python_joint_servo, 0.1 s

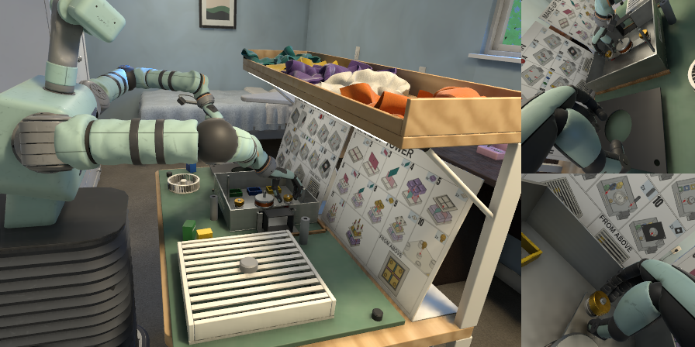R joints 102 37 -96 85 62 -72 114, 663 -41 48, 19 -2 -98, 98 -3 19, 33, tips 10 16 104, 18 63 106, 4 62 105. L joints 57 93 -38 114 122 -63 2, 499 285 146, 1 0 -100, -64 77 0, 19, tips 14 -17 90, 14 -61 92, 5 -36 62. Torso joints 158. Base. Camera 296 -978 521, 27 89 -37, 96 -27 4
right.servo_j([1.783, 0.639, -1.671, 1.481, 1.088, -1.255, 1.984])
right.gripper.move(0.033)
right.move_thumb(0.010, 0.016, 0.104)
right.move_index(0.018, 0.063, 0.106)
right.move_middle(0.004, 0.062, 0.105)
left.servo_j([0.994, 1.620, -0.657, 1.996, 2.128, -1.099, 0.042])
left.gripper.move(0.019)
left.move_thumb(0.014, -0.017, 0.090)
left.move_index(0.014, -0.061, 0.092)
left.move_middle(0.005, -0.036, 0.062)
torso.move(0.158)
base.move(0.000, 0.000, 0.000)

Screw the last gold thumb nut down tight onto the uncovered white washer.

right.servo_j([1.767, 0.767, -1.699, 1.491, 1.045, -0.727, 1.383])
right.move_thumb(0.011, 0.016, 0.104)
right.move_index(0.018, 0.062, 0.106)
right.move_middle(0.004, 0.063, 0.105)
left.servo_j([0.993, 1.618, -0.659, 1.994, 2.126, -1.099, 0.041])
left.move_index(0.013, -0.061, 0.092)
left.move_middle(0.005, -0.037, 0.062)
